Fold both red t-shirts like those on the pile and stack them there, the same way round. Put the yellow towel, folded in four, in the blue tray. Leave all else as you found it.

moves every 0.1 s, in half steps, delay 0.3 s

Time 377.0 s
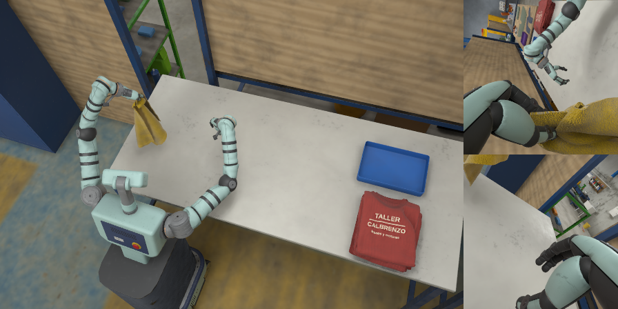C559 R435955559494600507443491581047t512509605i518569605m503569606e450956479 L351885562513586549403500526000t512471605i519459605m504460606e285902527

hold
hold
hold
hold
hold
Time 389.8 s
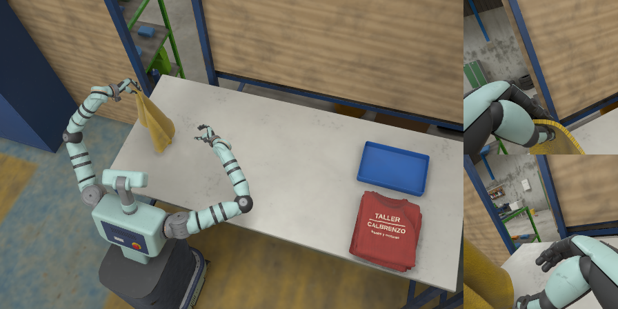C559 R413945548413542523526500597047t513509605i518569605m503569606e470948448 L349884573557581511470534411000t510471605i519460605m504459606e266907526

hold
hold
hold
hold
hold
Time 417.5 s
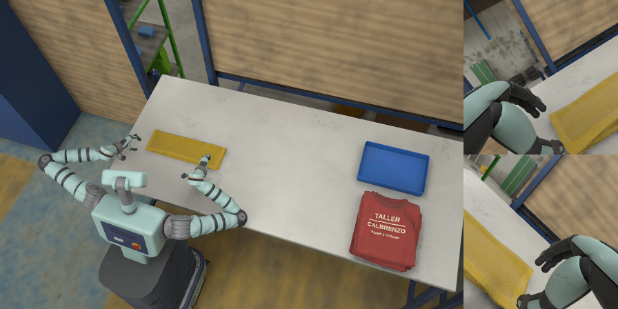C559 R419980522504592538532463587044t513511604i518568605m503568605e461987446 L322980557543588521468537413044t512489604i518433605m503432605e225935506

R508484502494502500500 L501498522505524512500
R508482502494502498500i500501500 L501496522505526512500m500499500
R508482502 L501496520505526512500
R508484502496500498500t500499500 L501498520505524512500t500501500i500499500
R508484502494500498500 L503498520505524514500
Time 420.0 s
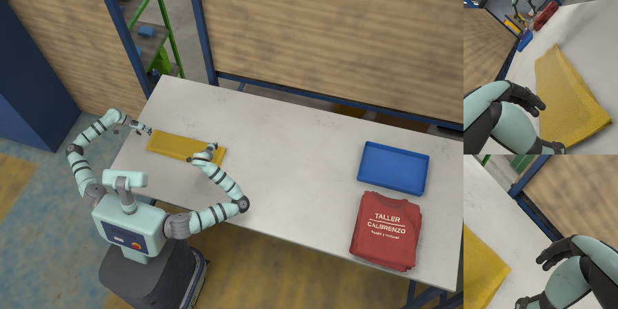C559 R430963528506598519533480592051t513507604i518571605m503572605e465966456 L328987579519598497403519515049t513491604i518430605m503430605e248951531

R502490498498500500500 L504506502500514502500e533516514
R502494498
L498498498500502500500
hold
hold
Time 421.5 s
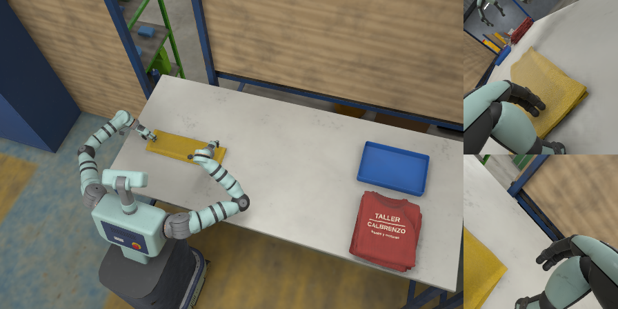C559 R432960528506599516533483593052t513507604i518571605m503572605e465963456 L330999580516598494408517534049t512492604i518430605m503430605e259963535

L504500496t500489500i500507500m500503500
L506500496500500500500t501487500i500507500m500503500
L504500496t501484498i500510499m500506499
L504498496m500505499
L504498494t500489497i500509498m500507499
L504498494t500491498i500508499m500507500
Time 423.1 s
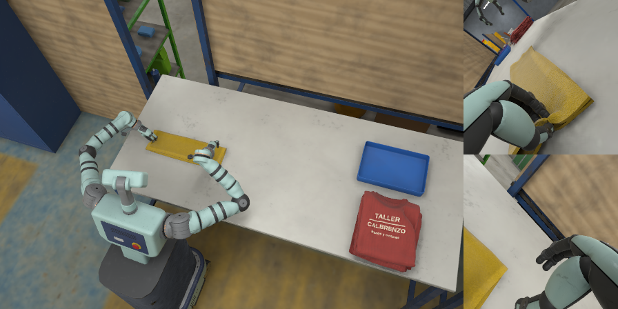C559 R432960528506599516533483593052t513507604i518571605m503572605e465963456 L334999578516599494408517534005t513466602i518450603m503447604e260964535

L504500496t501492497m501503499
L504500496t501491497i500506498m500504499
L504502496
L504502496
L504502496i500507498
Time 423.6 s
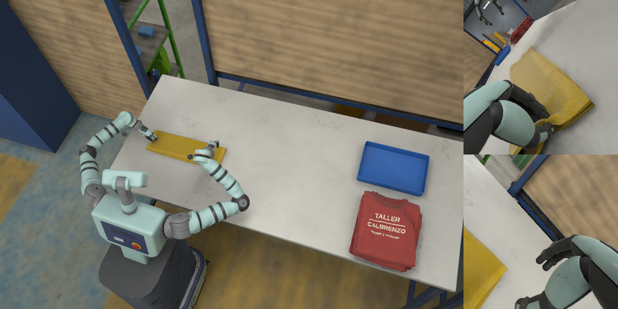C559 R432960528506599516533483593052t513507604i518571605m503572605e465963456 L335999578516598494408517534003t514466602i517452604m504449604e261964535

L504502496t501490497
hold
Lm501503499
Lt500489496
hold
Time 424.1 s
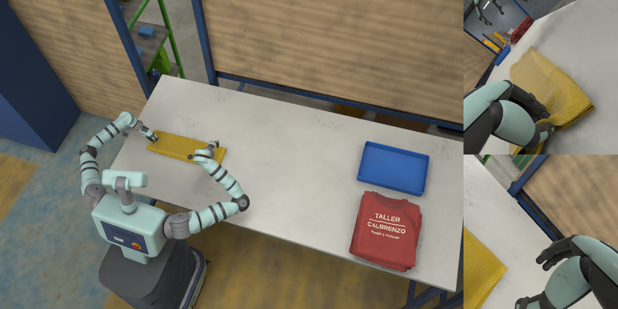C559 R431960528506599516533483593052t513507604i518571605m503572605e465963456 L336999578516599494407517534002t514466603i518452604m503451604e261964536

Li499508498
hold
Li499508497
Lm500503500
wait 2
Lt501488495i500508497
L502500498
L508468494502500506500
L517426491503500510500
L529402486505500512500m500502499
L539404482505500512500
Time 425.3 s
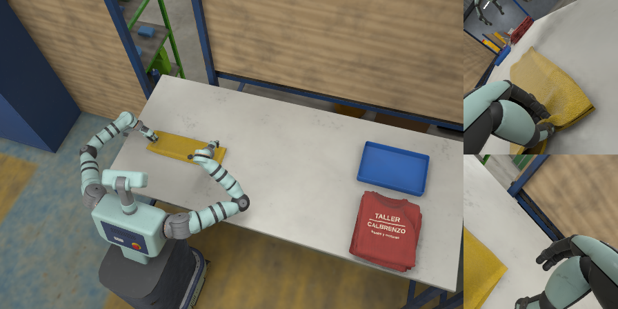C559 R432960528506599516533483593052t513507604i518571605m503572605e465963456 L336999578515599494407517534001t514466603i518453604m504453604e262962536

L529436486504500508500i499509497
L510474493
hold
hold
hold
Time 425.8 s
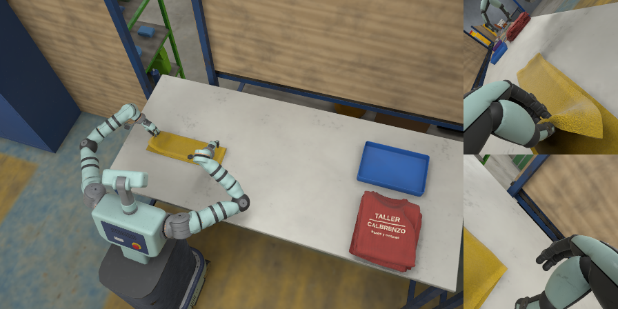C559 R432960528506599516533483593052t513507604i518571605m503572605e465963456 L343984575506600498406506534000t514466603i518453604m504454604e266952538

hold
hold
L480536505498500494500e490520495
L459576514497500490500e479544491
L459588514495500488500e483556489
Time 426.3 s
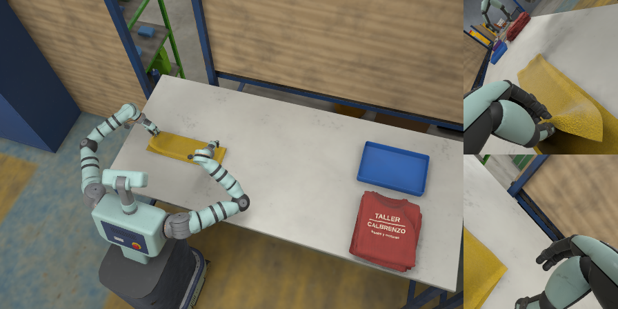C559 R432960528506599516533483593052t513507604i518571605m503572605e465963456 L343984575506600498406506534000t514466603i518453605m504454604e266951538

L471580508495500488500e491554489
L486546501498500492500
L496512498t501488495
hold
hold
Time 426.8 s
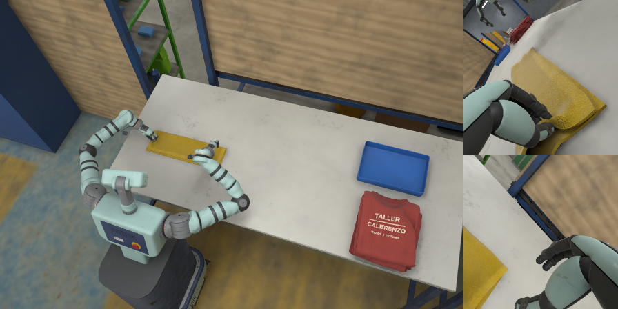C559 R431960528506599516533483593052t513507604i518571605m503572605e465963456 L335999578516598494408517534000t514466603i518453605m504454604e261963536

hold
L498498500t501488496
L496498500t500489496i499508497
L494496500t500493498i499505498m499500500
L494496500500500502500t499501500i499500499m500497501
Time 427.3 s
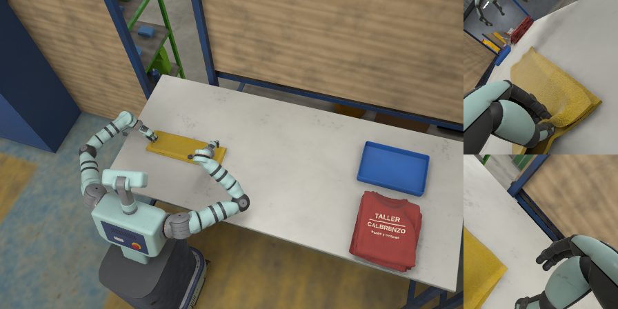C559 R432960528506599516533483593052t513507604i518571605m503572605e465963456 L335999578516599494407517534000t514466603i518453605m504454604e261963535

L494498500t499508501i500495500m500493501
L494498500t499507501i500497500m500495501
L494496500t500512501i500492501m500493501
L494496500502500502500t500505501i500497501m500497501
L494496500t500507500i500493500m500493500
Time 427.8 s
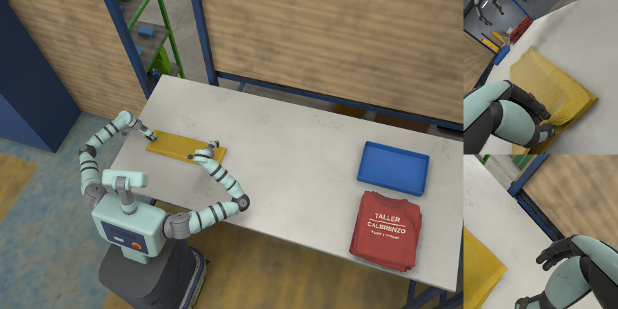C559 R432960528506599516533483593052t513507604i518571605m503572605e465963456 L334999578515599494407516534007t513469604i518450605m504450604e260963535

L496496500t500502500i500498500m500498500
L496496500t500506500i500494500m500494500
L494498500t500502500i500498500m500498500
L494498500t500507500i500493500m500493500
L494496498500500502500t500501500i500499500m500499500
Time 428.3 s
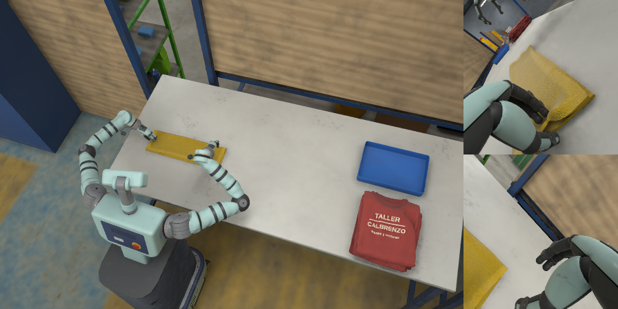C559 R432960528506599516533483593052t513507604i518571605m503572605e465963456 L332999579514599495407515534023t513479605i518443605m503443605e260962535

L494496498t500507500i500494500m500494500
L494496500t500502500i500499500m500499500
L494496500502500500500t500507500i500493500m500493500
L496496500t500501500i500499500m500499500
L496496500t500506500i500494500m500494500
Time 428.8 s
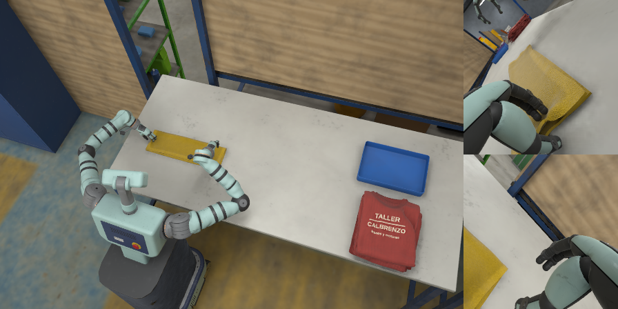C559 R432960528506599516533483593052t513507604i518571605m503572605e465963456 L331999579513599495407514534035t512484605i518437605m503437605e259962535

L494496500500500502500t500506500i500494500m500494500
hold
hold
hold
hold
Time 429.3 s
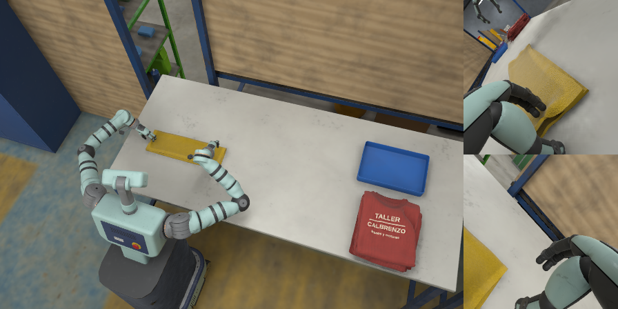C559 R432960528506599516533483593052t513507604i518571605m503572605e465963456 L330999580512599495407513534050t512492605i518429606m503429605e259962535

L501490480
L502486466502500502500
L502502472
L501518484
L500516492
hold
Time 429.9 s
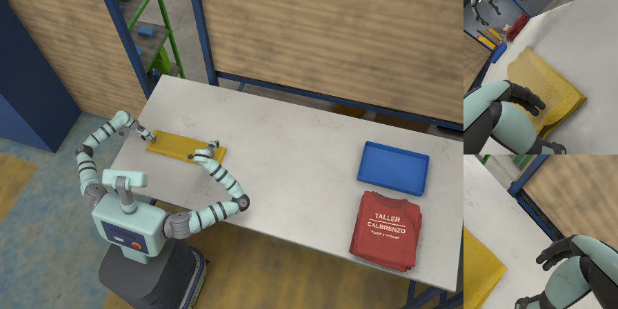C559 R432960528506599516533483593052t513507604i518571605m503572605e465963456 L330999577512599496407512534053t512493605i518428605m503428605e256961534

Lt501500500
hold
Lt502498500i500502500m500502500
L500504498t501494500
L502504498t502489500i500506500m500503500
L502504496498500498500t502483499i500509500m500505500
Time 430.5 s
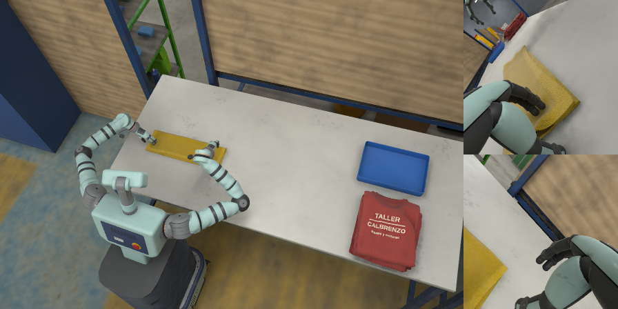C559 R432960528506599516533483593052t513507604i518571605m503572605e465963456 L330999575511599496407511534053t512494604i518428605m503428605e255962533

L504504496498500496500t502485499
L504504496t501484498i500509499m500506499
Lt500505501i500499500m500502500
L502502498498500498500t499510501
L502500498498500498500t499510501i500498500m500502501
L500502498500500498500t499510501
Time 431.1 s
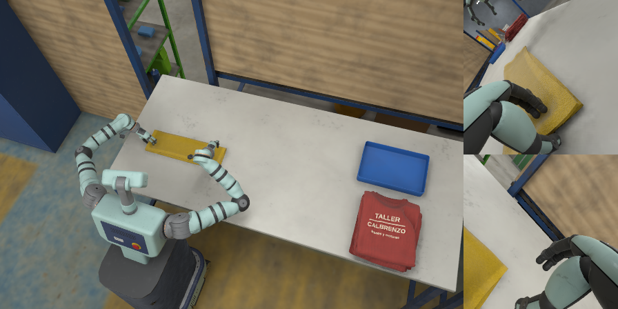C559 R432960528506599516533483593052t513507604i518571605m503572605e465963456 L331999574512599496407513534032t513479603i518436606m503434605e256963533

L500504498500500496500t499504501i500502500m500503501
L500504498t500498500i500503500m500501500
L500504498498500498500t500492499i500506499m500502499
L502504498t501486497i500509498m500504498
L504504496498500496500t501483496i500510498m500505498
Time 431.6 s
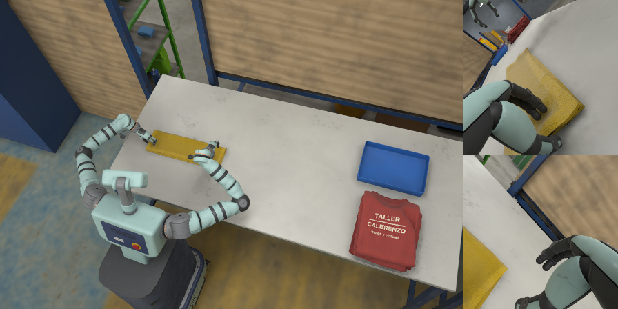C559 R432960528506599516533483593052t513507604i518571605m503572605e465963456 L332999574515599495407515534035t513483604i518435605m503437606e256963533

L504502496t501487497i500508498m500505499
L502500496498500496500i500507499m500504500
L500500496498500496500t500495499i500506499m500504500
L500500498498500496500i500506499
L502500498498500496500t500495499i499506499m500504500
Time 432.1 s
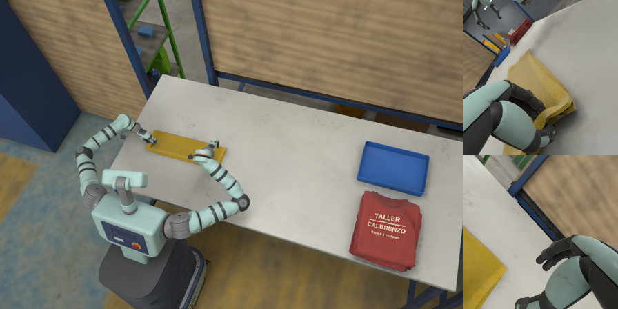C559 R432960528506599516533483593052t513507604i518571605m503572605e465963456 L333999574517598494408518534013t514468601i518444604m503441604e256964533

L502500498498500496500
L502500498498500494500t501494499i499506499m500503500
L502500496498500494500t501493498i500507498m500503499
L502500496498500494500m500503499
L502500498498500494500t501492497i500507498m500503499
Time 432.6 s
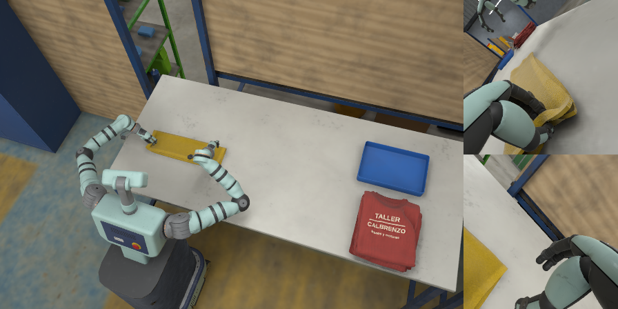C559 R432960528506599516533483593052t513507604i518571605m503572605e465963456 L333999573521597492408522533008t513467602i517448604m503445604e256965533

Lt501493498m500503500
hold
Lt501494498i500506499
Lt501495499i500505499
L500500498t501496499
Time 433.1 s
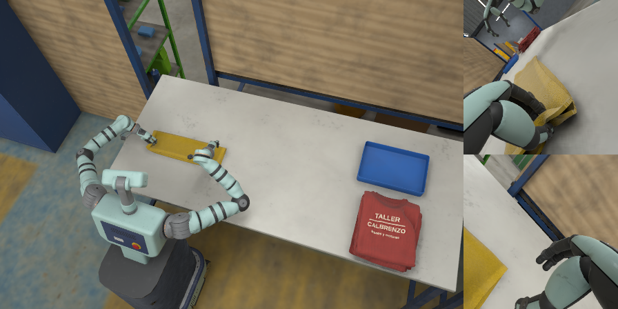C559 R432960528506599516533483593052t513507604i518571605m503572605e465963456 L334999573526596491410527533006t513467602i518449604m503447604e256967532

L500500498498500496500t501493498i500506498m500503499
L502500498496500494500t501491497i500507498
L502500498496500492500t501490497i499508498m500504499
L502500496498500492500e506522496
L502500496498500494500t501490496i499509497e508524496
L502500498498500496500t502489496m500504499e510520499
L500500498498500496500i500509497e508518498
